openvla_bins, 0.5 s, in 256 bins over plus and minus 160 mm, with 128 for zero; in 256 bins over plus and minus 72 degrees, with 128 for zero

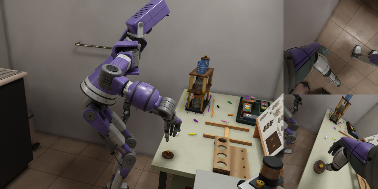R 136 202 1258, -5 93 37, 53 -29 80, 41, tips 15 19 124, 24 74 125, 6 75 125, -10 40 66. L -169 226 2207, -54 76 -37, -25 -56 -79, 96, tips 15 12 123, 21 -106 124, 4 -106 125, -13 -107 122. Base. Camera 1512, 5 -93 -37

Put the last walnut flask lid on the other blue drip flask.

124 156 133 128 128 128 108 128 128 128 128 128 128 128 128 128 128 128 128 128 128 128 128 128 128 255 128 128 128 128 128 128 128 128 128 128 128 128 128 128 128
